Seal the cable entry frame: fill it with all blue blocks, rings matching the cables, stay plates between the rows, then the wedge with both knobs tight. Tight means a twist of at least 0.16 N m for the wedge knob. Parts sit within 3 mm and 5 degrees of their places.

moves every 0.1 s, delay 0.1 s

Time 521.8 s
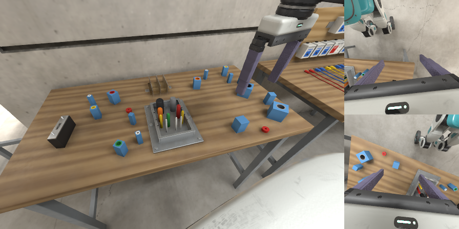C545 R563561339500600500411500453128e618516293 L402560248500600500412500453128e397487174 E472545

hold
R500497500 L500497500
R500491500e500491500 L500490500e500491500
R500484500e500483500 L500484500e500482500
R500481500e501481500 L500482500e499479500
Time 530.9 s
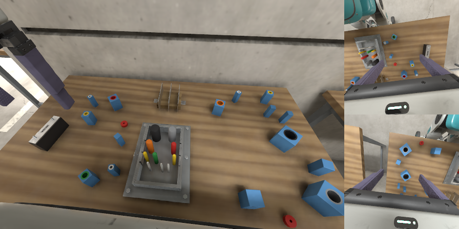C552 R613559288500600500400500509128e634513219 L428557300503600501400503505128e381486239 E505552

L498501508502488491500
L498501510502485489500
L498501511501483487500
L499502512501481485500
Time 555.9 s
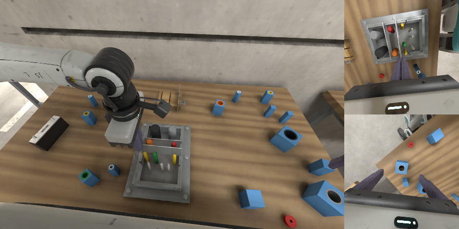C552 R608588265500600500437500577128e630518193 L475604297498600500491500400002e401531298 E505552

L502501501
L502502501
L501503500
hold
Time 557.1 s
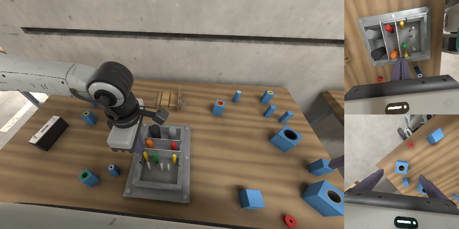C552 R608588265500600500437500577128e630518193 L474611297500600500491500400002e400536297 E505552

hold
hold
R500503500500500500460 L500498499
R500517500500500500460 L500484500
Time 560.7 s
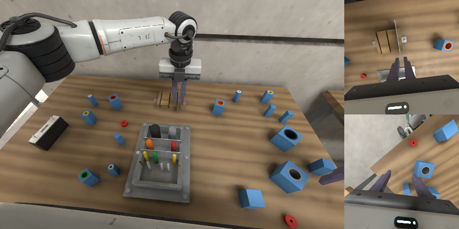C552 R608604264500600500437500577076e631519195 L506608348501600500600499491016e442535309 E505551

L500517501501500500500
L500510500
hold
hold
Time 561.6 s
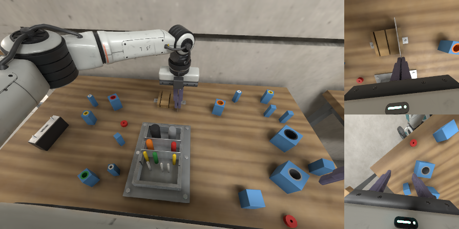C552 R608604264500600500437500577076e631519195 L506613348500600501600500491002e442537309 E505552

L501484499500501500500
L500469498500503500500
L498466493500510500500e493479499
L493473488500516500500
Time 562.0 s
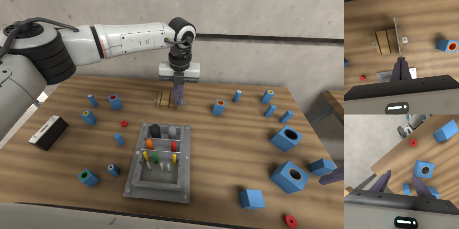C552 R608604264500600500437500577076e631519195 L506606347500600500599500489002e442534308 E505552

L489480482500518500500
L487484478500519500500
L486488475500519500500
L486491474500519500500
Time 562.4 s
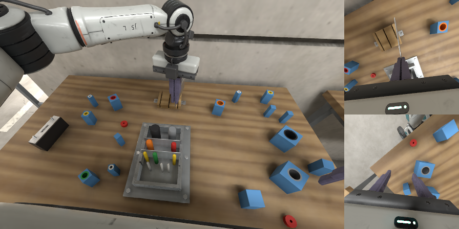C552 R608604264500600500437500577076e631519195 L502597340500600501593500464002e434528308 E505552

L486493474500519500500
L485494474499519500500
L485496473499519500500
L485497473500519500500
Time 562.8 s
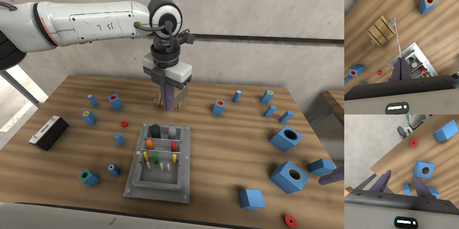C552 R608604264500600500437500577076e631519195 L496594329501600500579500438002e423526306 E505552

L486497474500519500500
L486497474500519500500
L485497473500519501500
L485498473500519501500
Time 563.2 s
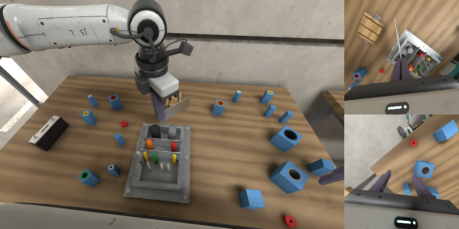C552 R608604264500600500437500577076e631519195 L488593316501600501555500416002e413526303 E505552

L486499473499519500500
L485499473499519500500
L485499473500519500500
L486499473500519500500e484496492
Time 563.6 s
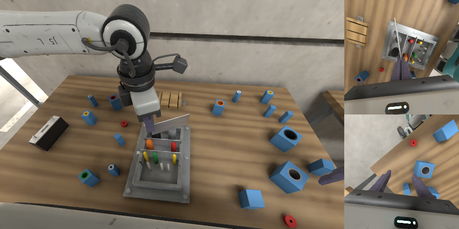C552 R608604264500600500437500577076e631519195 L482592304500600501528500404002e406526300 E505552

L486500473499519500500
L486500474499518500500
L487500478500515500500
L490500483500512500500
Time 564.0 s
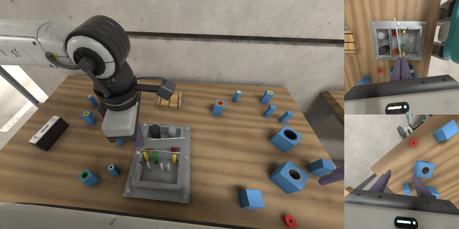C552 R608604264500600500437500577076e631519195 L476592292501600500500500400002e400526297 E505552

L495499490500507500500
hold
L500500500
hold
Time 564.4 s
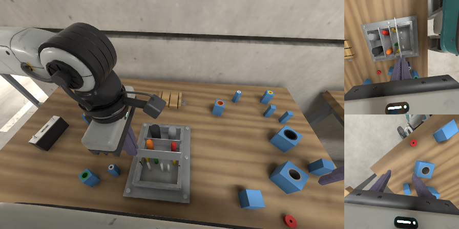C552 R608604264500600500437500577076e631519195 L474592289500600501491501400002e399526296 E505552

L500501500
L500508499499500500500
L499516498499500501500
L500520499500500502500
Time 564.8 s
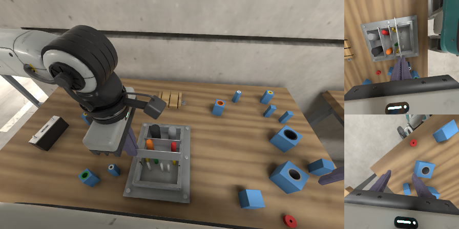C552 R608604264500600500437500577076e631519195 L474595288500600500492500400002e399528297 E505552

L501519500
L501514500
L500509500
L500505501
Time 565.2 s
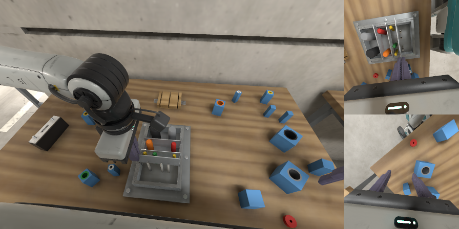C552 R608604264500600500437500577076e631519195 L474602288498600500492500400002e401531298 E505552

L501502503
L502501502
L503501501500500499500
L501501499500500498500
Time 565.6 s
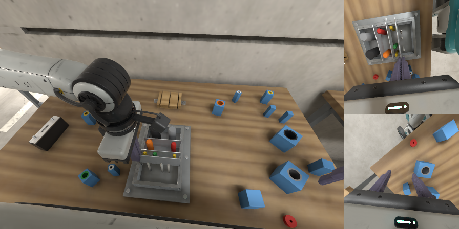C552 R608604264500600500437500577076e631519195 L474603289498600500491500400002e401532298 E505552

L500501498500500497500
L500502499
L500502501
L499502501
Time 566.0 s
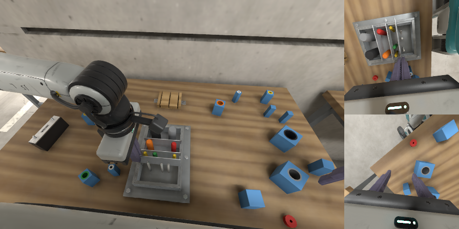C552 R608604264500600500437500577076e631519195 L474604289501600500491500400002e399533297 E505552

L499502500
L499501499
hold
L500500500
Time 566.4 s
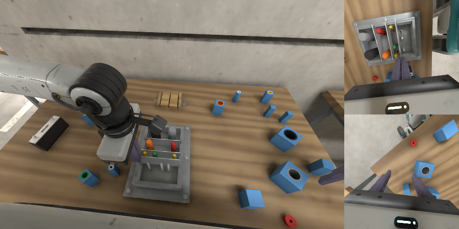C552 R608604264500600500437500577076e631519195 L474605289501600500491500400002e399533297 E505552

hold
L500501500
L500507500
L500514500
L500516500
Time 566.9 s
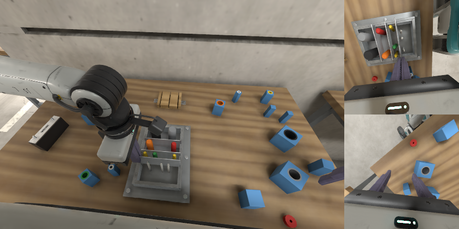C552 R608604264500600500437500577076e631519195 L474607289501600500491500400002e399535297 E505552

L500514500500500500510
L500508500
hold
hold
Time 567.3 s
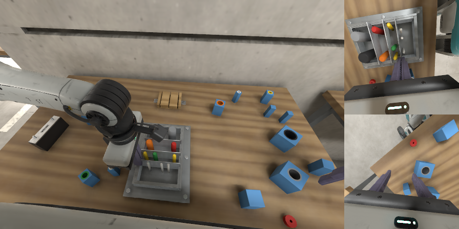C552 R608604264500600500437500577076e631519195 L474612289501600500491500400002e399538297 E505552

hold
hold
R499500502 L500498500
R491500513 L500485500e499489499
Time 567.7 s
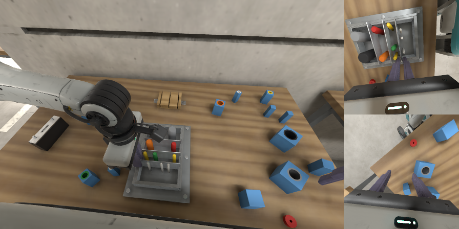C552 R608604264500600500437500577076e631519196 L474612289501600500491500400012e399538297 E505552

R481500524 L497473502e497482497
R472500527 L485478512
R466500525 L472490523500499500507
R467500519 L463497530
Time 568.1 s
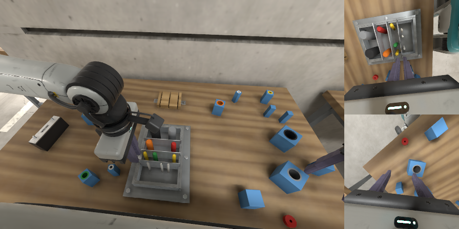C552 R598604274500600500437500577076e637532212 L469604292501600500491500400012e392533292 E505552

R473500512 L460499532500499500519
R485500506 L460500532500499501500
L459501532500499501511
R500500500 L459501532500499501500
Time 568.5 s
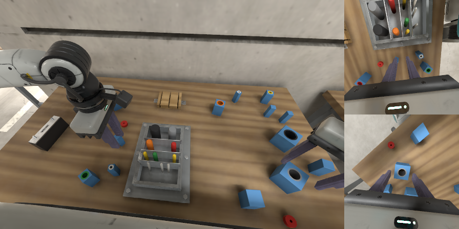C552 R589604278500600500437500577076e637540221 L455603304501600500493500400031e382534283 E505552

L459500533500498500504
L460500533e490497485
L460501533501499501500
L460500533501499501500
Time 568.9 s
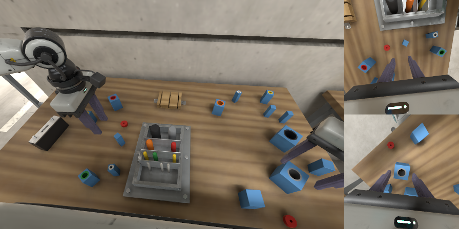C552 R589604278500600500437500577076e637540221 L437603318501600499495499400046e376534274 E505551

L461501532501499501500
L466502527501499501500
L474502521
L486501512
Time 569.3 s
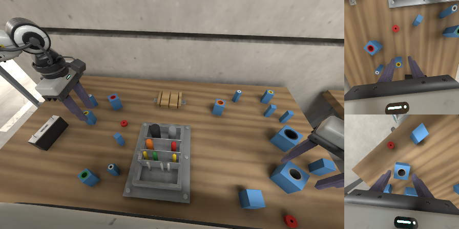C552 R589603278500600500437500577076e637540221 L419604333501600499497499400046e374534272 E505552

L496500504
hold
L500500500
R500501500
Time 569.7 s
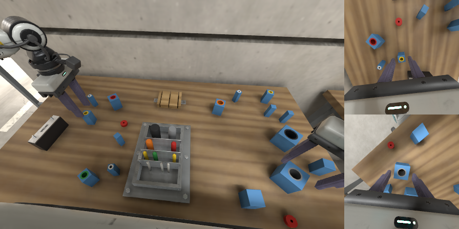C552 R589603278500600500437500577076e637540221 L416604335500600500497500400046e374534272 E505552

R499508500
R499515500
R500517500
R500514500
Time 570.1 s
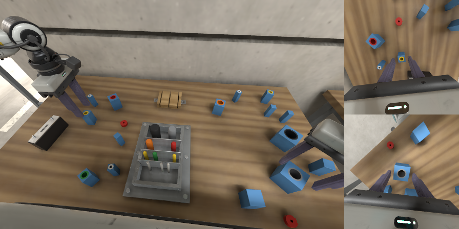C552 R589607278500600500437500577076e637540221 L416604335500600500497500400046e374534272 E505552

R500507500
R500502500
hold
R500500500500500500479
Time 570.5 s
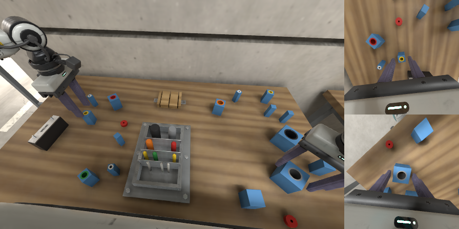C552 R589611278500600500437500577076e637541221 L416604335500600500497500400046e374534272 E505552

hold
hold
hold
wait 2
R497490501501502500490
